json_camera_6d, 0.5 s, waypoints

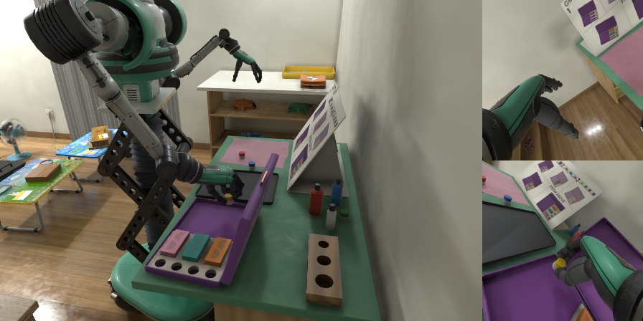R -35 103 896, 29 80 53, 87 -45 20, 16, tips 15 32 124, 23 64 125, 5 61 124, -10 43 56, -22 42 51. L 25 -379 1512, 2 89 45, -97 -9 22, 96, tips 15 12 123, 21 -106 124, 4 -106 125, -13 -107 122, -28 -104 102. Base. Camera 1358, -2 -90 -45
{"right": {"position": [-0.035, 0.103, 0.896], "rotation": [-0.395, -0.400, 0.827, 0.871, -0.451, 0.198], "gripper": 0.016, "thumb": [0.015, 0.032, 0.124], "index": [0.023, 0.064, 0.125], "middle": [0.005, 0.061, 0.124], "ring": [-0.010, 0.043, 0.056], "little": [-0.022, 0.042, 0.051]}, "left": {"position": [0.025, -0.379, 1.512], "rotation": [-0.235, 0.444, -0.865, -0.972, -0.094, 0.216], "gripper": 0.096, "thumb": [0.015, 0.012, 0.123], "index": [0.021, -0.106, 0.124], "middle": [0.004, -0.106, 0.125], "ring": [-0.013, -0.107, 0.122], "little": [-0.028, -0.104, 0.102]}, "base": [0.000, 0.000, 0.000]}

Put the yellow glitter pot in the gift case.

{"right": {"position": [-0.061, 0.155, 0.787], "rotation": [-0.045, -0.444, 0.895, 0.948, -0.302, -0.102], "gripper": 0.001, "thumb": [0.018, 0.051, 0.117], "index": [0.022, 0.052, 0.121], "middle": [0.005, 0.055, 0.121], "ring": [-0.010, 0.043, 0.055], "little": [-0.021, 0.041, 0.052]}, "left": {"position": [0.024, -0.379, 1.512], "rotation": [-0.235, 0.444, -0.864, -0.972, -0.093, 0.216], "gripper": 0.096, "thumb": [0.015, 0.012, 0.123], "index": [0.021, -0.106, 0.124], "middle": [0.004, -0.106, 0.125], "ring": [-0.013, -0.107, 0.122], "little": [-0.028, -0.104, 0.102]}, "base": [0.000, 0.000, 0.000]}
